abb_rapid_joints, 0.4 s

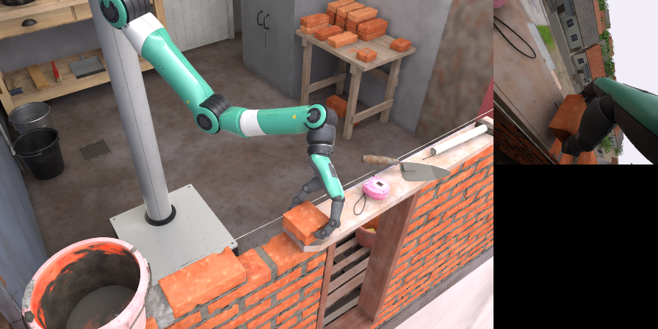R joints -26 39 73 -43 -86 0, 786 163 83, 1 -64 -77, 100 7 -5, 89, tips 23 4 154, 30 114 155, 6 113 154. Camera 1339 -341 910, -65 38 -65, 53 85 -3
MoveAbsJ [-26.2,39.1,72.7,-43.4,-85.9,0.2], vmax, fine, tool0;
g_MoveTo 88.6;
Set_thumb [22.7,4.4,154.0];
Set_index [30.4,113.7,155.1];
Set_middle [5.9,113.0,154.2];

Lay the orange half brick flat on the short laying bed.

MoveAbsJ [-18.9,33.5,82.6,-41.1,-85.6,-6.4], vmax, fine, tool0;
g_MoveTo 73.8;
Set_thumb [20.9,26.5,153.9];
Set_index [29.9,100.3,155.5];
Set_middle [5.7,103.6,153.5];
